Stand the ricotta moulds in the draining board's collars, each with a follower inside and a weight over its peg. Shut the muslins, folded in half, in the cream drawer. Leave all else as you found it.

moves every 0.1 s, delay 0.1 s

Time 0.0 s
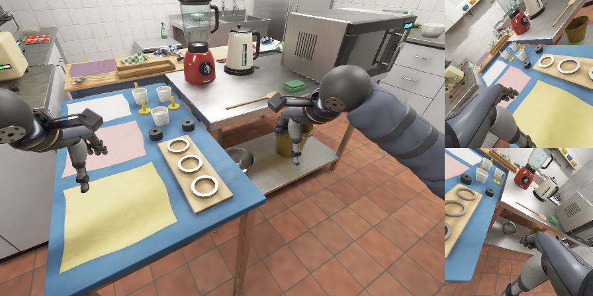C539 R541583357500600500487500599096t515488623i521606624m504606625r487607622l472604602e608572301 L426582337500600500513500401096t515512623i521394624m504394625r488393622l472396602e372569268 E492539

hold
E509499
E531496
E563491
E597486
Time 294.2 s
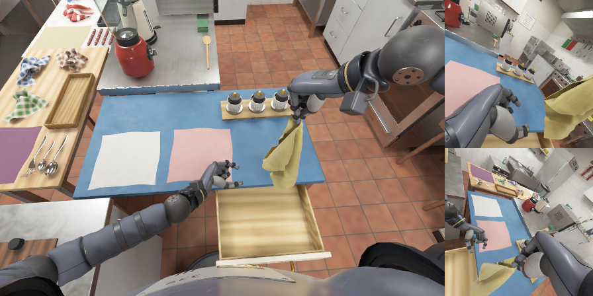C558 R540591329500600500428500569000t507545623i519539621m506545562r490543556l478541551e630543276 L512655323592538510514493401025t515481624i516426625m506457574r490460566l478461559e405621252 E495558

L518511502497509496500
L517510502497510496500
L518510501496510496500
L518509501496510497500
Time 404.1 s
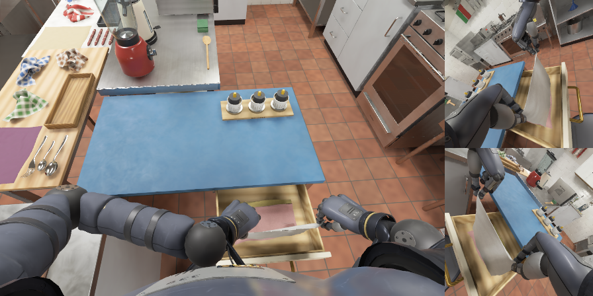C558 R566648284500600499444501583000t515537626i517551625m507545563r490543556l478542551e579604188 L513648280500600499427499431000t515462626i516447626m506455563r490457556l478458551e417610284 E495558

hold
hold
hold
hold
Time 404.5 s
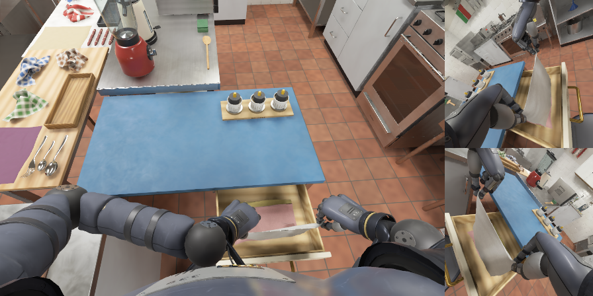C558 R566648284500600499444501583000t515537626i517551625m507545563r490543556l478542551e579604188 L513648280500600499427499431000t515462626i516447626m506455563r490457556l478458551e417610284 E495558

hold
hold
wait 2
R500504504 L499504504500499500500
R499509508 L499509509
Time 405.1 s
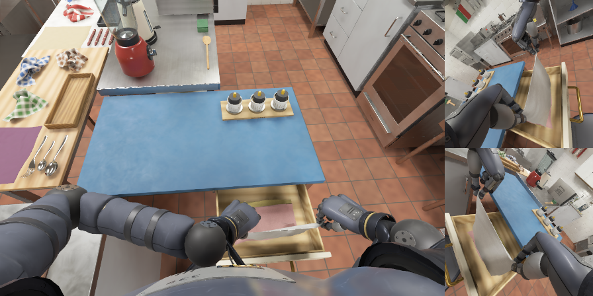C558 R566648284500600499444501583000t515537626i517551625m507545563r490543556l478542551e579604188 L513648280500600499427499431000t515462626i516447626m506455563r490457556l478458551e417610284 E495558

R499511512 L499511512500498500500
R499511514 L498511514500497500500
R499510515 L498510515500497500500
R498509515 L498509515500497500500
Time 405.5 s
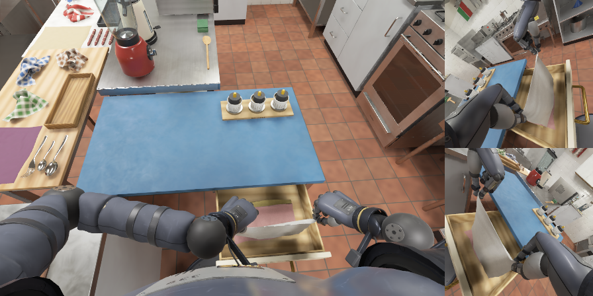C558 R566653289500600499444501583000t515537626i517551625m507545563r490543556l478542551e580608192 L512652285500600499429499429000t515462626i516447626m506455563r490457556l478458551e415610284 E495558

R498508516 L499509516501497500500
R499508516 L499509516501497500500
R499509515e498511515 L499508515500497500500e498497503
R499509515e497511515 L498508515500497500500e498496504
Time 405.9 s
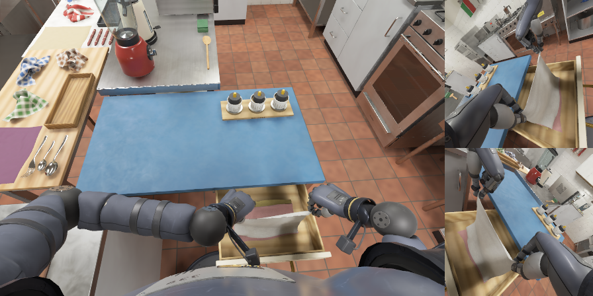C558 R566656296500600499444501583000t515537626i517551625m507545563r490543556l478542551e581613199 L512656291500600500433500426000t515462626i516447626m506455563r490457556l478458551e415609284 E495558

R498508516 L498508516500498500500
R498508516 L498509516500497500500
R499509515 L499509516
R499509515 L499509515500497499500
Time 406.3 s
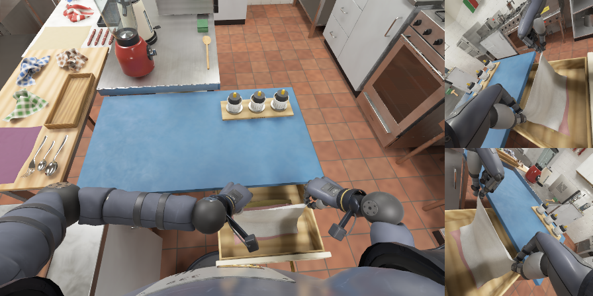C558 R565660302500600499444501583000t515537626i517551625m507545563r490543556l478542551e580617206 L511660298499600500436499423000t515462626i516447626m506455563r490457556l478458551e414608285 E495558

R499508515 L499508515500497500500
R498508516 L498508515500497500500
R499508516 L499508516
R499509516 L498509516500498500500
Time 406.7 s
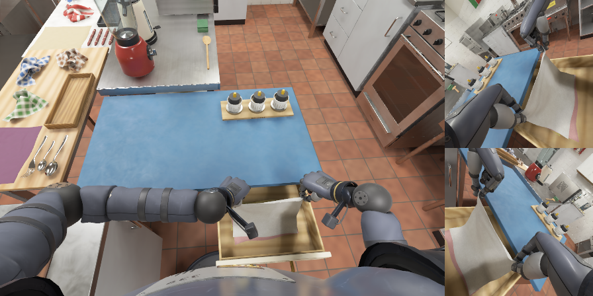C558 R564664309500600499444501583000t515537626i517551625m507545563r490543556l478542551e581620213 L511664305500600499439499421000t515462626i516447626m506455563r490457556l478458551e414608285 E495558

R499509515 L499509516500497500500
R499509515 L499509515501497500500e503499503
R498509515 L499509514501497500500
R498509515 L498509515500497500500
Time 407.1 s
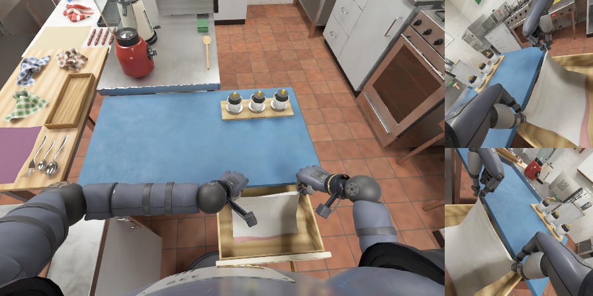C558 R564668316500600499444501583000t515537626i517551625m507545563r490543556l478542551e580623219 L510668311500600500442500419000t515462626i516447626m506455563r490457556l478458551e416608286 E495558

R499509515e495505514 L498510515500497500500
R499509514e495505514 L498509515500497500500
R498509513 L499509513
R499508512 L499508512500498500500
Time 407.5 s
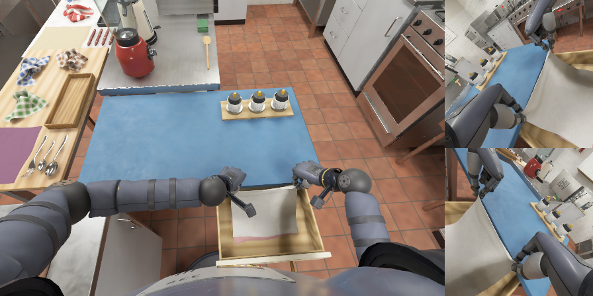C558 R564672322500600499444501583000t515537626i517551625m507545563r490543556l478542551e579625225 L510672318500600500445500416000t515462626i516447626m506455563r490457556l478458551e417608286 E495558

R499506510 L499506509
R500504507 L499504507500498500500
R500503503
L500501501
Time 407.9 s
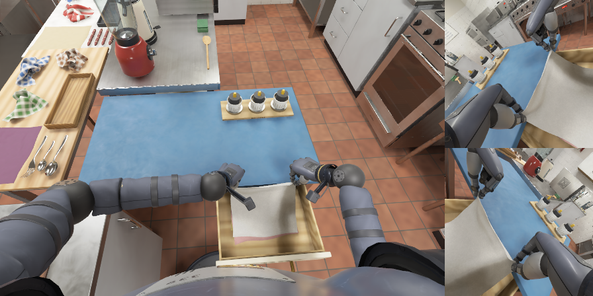C558 R563675326500600499444501583000t515537626i517551625m507545563r490543556l478542551e578626229 L509675322500600499447499415000t515462626i516447626m506455563r490457556l478458551e418608286 E495558

hold
hold
hold
R500503495 L501504494
R501507489 L501508488
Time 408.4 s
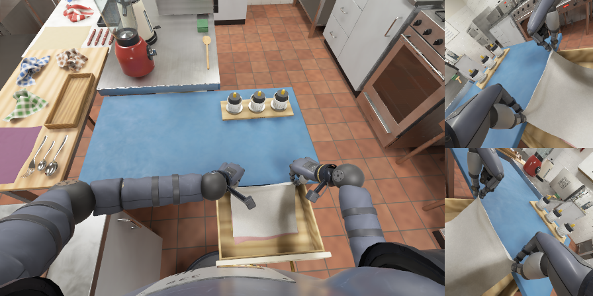C558 R563676326500600499444501583000t515537626i517551625m507545563r490543556l478542551e578626229 L509676322500600500448500415000t515462626i516447626m506455563r490457556l478458551e419609286 E495558

R501511485 L501510484
R501512483 L501511484
R502512482 L501513483e501507492
R502512483 L502513483e501506492
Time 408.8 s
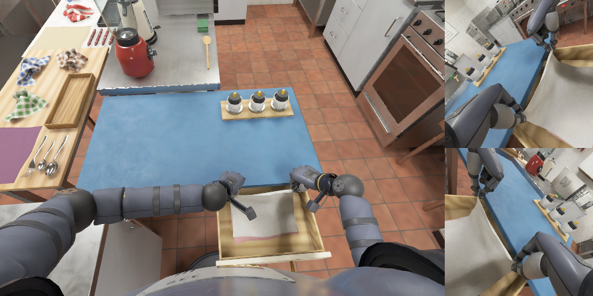C558 R564680320500600500444501583000t515537626i517551625m507545563r490543556l478542551e578625225 L510680316500600500448499415000t515462626i516447626m506455563r490457556l478458551e419612283 E495558

R502513483 L502512483
R502513483 L502513483
R501513483 L501513484
R501513483e496497486 L501513484
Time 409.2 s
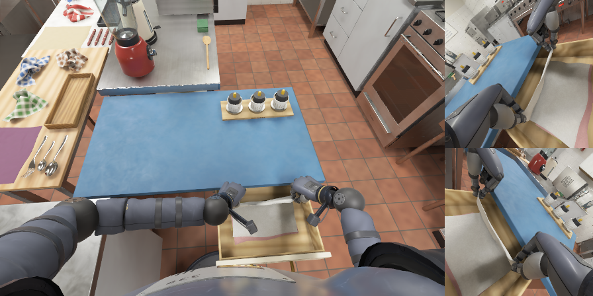C558 R564685313500600500444501583000t515537626i517551625m507545563r490543556l478542551e578623218 L511685308500600499448499415000t515462626i516447626m506455563r490457556l478458551e420615279 E495558

R501514483e496497487 L501514485
R502515484e497496489 L501515485
R502516485e499496491 L501515485
R501516486e499497492 L501516486
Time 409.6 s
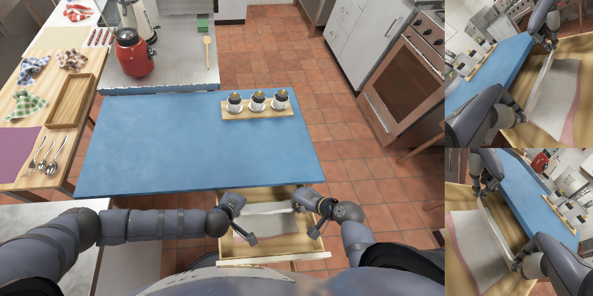C558 R565691306500600500444501583000t515537626i517551625m507545563r490543556l478542551e577622213 L511691302500600500448500415000t515462626i516447626m506455563r490457556l478458551e421618274 E495558

R501516486e499497493 L501517487
R501516486e499497494 L501516488
R501516487e499498495 L501516488
R501517488e499499496 L501516488
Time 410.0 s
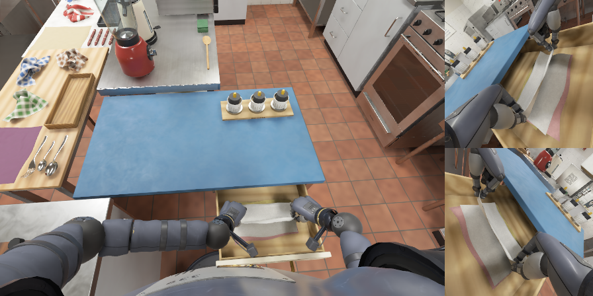C558 R565698300500600499444501583000t515537626i517551625m507545563r490543556l478542551e576621209 L511698297500600500448500415000t515462626i516447626m506455563r490457556l478458551e423621270 E495558

R500515490e499499497 L501515489
R500513491e500499498 L500513491
R500510493e500499499 L500510493
R501507495e500500499 L500507495
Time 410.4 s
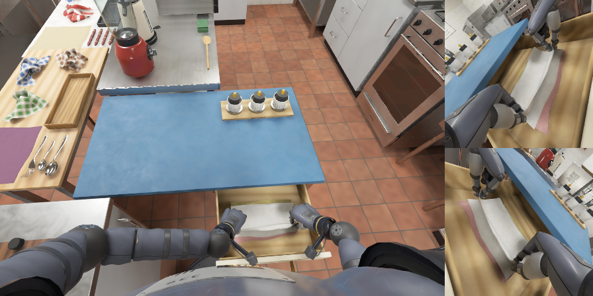C558 R566705296500600499444501583000t515537626i517551625m507545563r490543556l478542551e576620208 L512704292500600500448499415000t515462626i516447626m506455563r490457556l478458551e425623266 E495558

R501504498 L500504498
hold
hold
Ri502489496 L500500500
Rt501508497i501496498m500499503r500499502l500499501 Lt501491497i501505498m500501503r500501502l500501501
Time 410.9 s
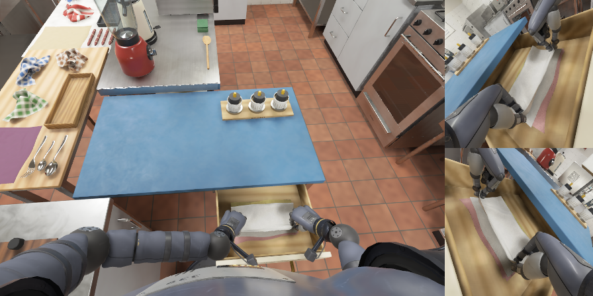C558 R566706295500600499444501583000t515537626i517551625m507545563r490543556l478542551e576620208 L512706291500600500448500415000t515462626i516447626m506455563r490457556l478458551e425624265 E495558

Rt500495499i499510501m500499506r500498505l501498505 Lt500505499i499492500m500501506r500502506l500501503
Rt500485499i498521501m500498508r500496507l500499506 Lt500514498i498480500m500501510l501503506
Rt500483500i498519500m500499508r500498507l501498507 Lt500517498i498477500m500500509l501502507
Rt500489500i499511499m500499504 Lt500512499i499488499m500501504r500500502
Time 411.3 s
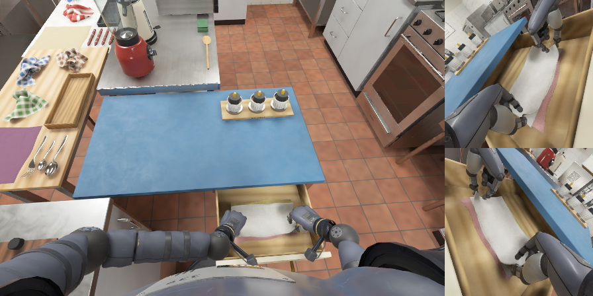C558 R566706295500600500444501583010t515529624i515565627m507543570r490540562l478540556e576620208 L512706291500600500448500415009t515470625i515435626m507457571r490459561l479461556e425624265 E495558

Rm500500502r500501503 Lt500505500m500500502r500500502
Rm500501501 Lr500500502
Rr500500501 Lr500500502
Lr500500502
hold
R500500499 L499500499
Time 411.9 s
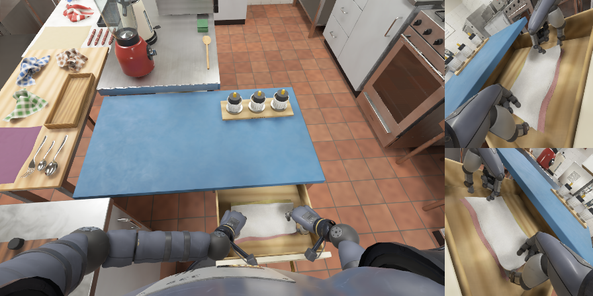C558 R566706295500600500444501583020t515522624i515572625m507544574r490540566l479539559e576620208 L512706291500600500448499415021t515478625i515428625m507457574r490459565l479461559e425624265 E495558

R500500498 L499500498
R501499497 L499499498
R502499498 L498499498
R502499498 L498499497
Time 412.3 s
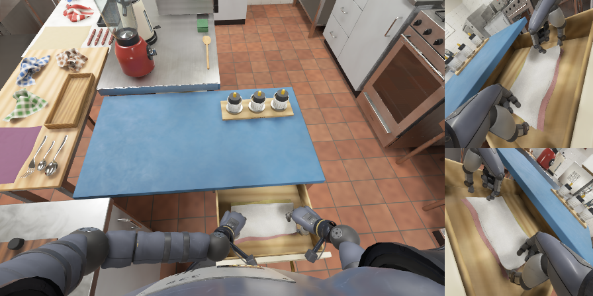C558 R566706294500600499444501583020t515522624i515572625m507544574r490540566l479539559e576620207 L512705291500600500448500415021t515478625i515428625m507457574r490459565l479461559e425624265 E495558

R502499497 L498499497
R502498497 L499498498
R501497498 L499498498
R501497498 L499497497
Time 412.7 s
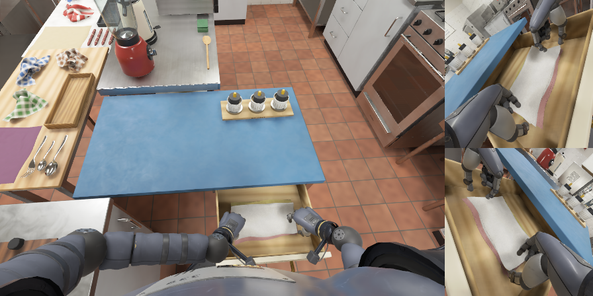C558 R567705293500600500444501583020t515522624i515572625m507544574r490540566l479539559e577619206 L511705290500600500448499415021t515478625i515428625m507457574r490459565l479461559e424624264 E495558

R502497497 L498496497
R501496498 L498495498
R501494499 L499494499
R500491500 L500491500
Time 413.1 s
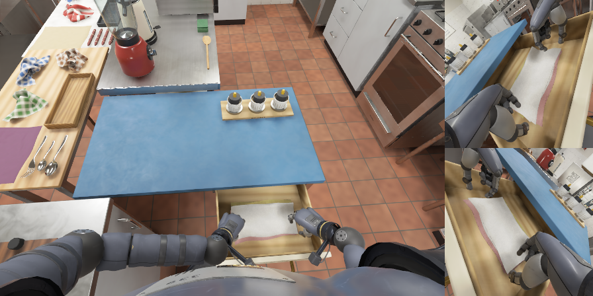C558 R567703292500600500444501583020t515522624i515572625m507544574r490540566l479539559e577618205 L510703288500600500448500415021t515478625i515428625m507457574r490459565l479461559e422623264 E495558

R500488500 L500488501
R500483501 L500483501e494495507
R501479502 L499479502e493494509
R500477503 L498477503
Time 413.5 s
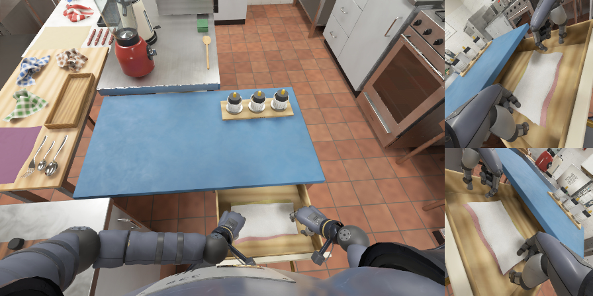C558 R568697293500600500444501583020t515522624i515572625m507544574r490540566l479539559e578617203 L510697289500600500448500415021t515478625i515428625m507457574r490459565l479461559e421622265 E495558

R500476504 L497476505
R501477506e502498499 L496477506
R502478508e502500501 L495478507
R502480509e503501503 L493481508
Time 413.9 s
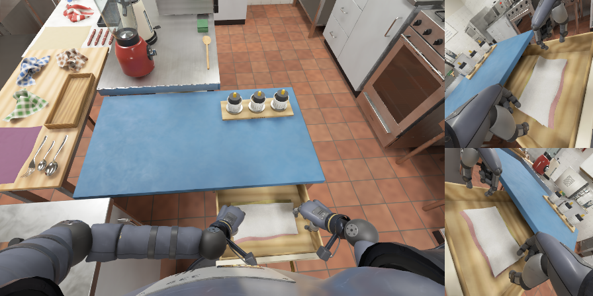C558 R568688295500600499444501583020t515522624i515572625m507544574r490540566l479539559e579615202 L509687291500600500448500415021t515478625i515428625m507457574r490459565l479461559e417620268 E495558

R503483509e505501504 L493483508
R503486508e505501505 L494486507
R502488508e504501505 L494488506
R501490506e503501504 L495491505
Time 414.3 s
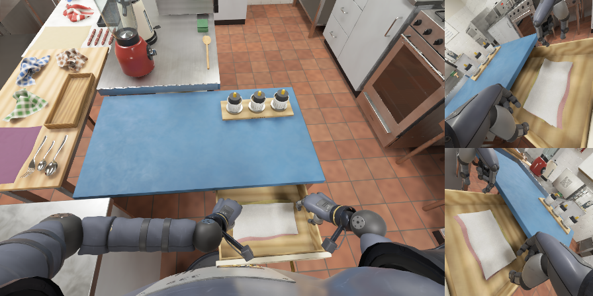C558 R569681298500600499444501583020t515522624i515572625m507544574r490540566l479539559e580616203 L506680294500600500448499415021t515478625i515428625m507457574r490459565l479461559e413617271 E495558

R501492505e502501503 L496493504
L498496502
hold
R500500500 L500500500
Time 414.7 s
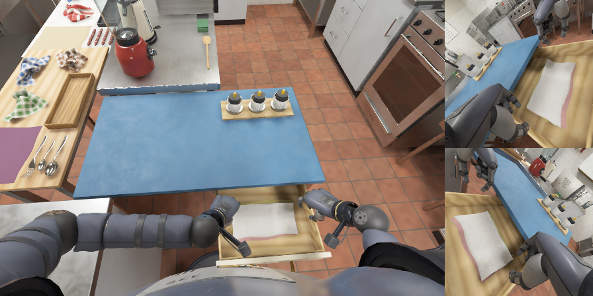C558 R569678300500600499444501583020t515522624i515572625m507544574r490540566l479539559e581616204 L505678296500600500448500415021t515478625i515428625m507457574r490459565l479461559e411616272 E495558

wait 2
Rt500497501i500505501m499500505
Rt500486502i502515502m498505523
Rt500475501i505524501m497528544
Rt500472498i505525498m501552543
